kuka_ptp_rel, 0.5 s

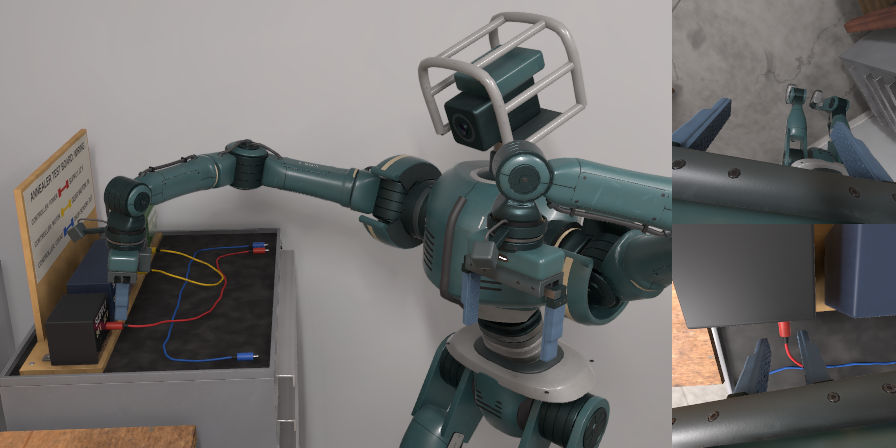R joints 108 51 -105 72 95 -87 49, 566 -395 79, 13 -7 -99, -49 -87 0, 31. L joints 153 57 -122 109 -53 102 -133, 356 278 233, 0 0 -100, 0 -100 0, 110. Torso joints 395. Base. Camera 1070 792 696, -60 -72 -35, -76 65 -1

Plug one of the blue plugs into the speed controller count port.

R: PTP_REL {A1 1.42, A2 4.65, A3 3.63, A4 13.60, A5 3.22, A6 -0.71, A7 -33.38}
L: PTP_REL {A1 -0.05, A2 -0.01, A3 -0.02, A4 -0.05, A5 -0.03, A6 -0.01, A7 -0.05}
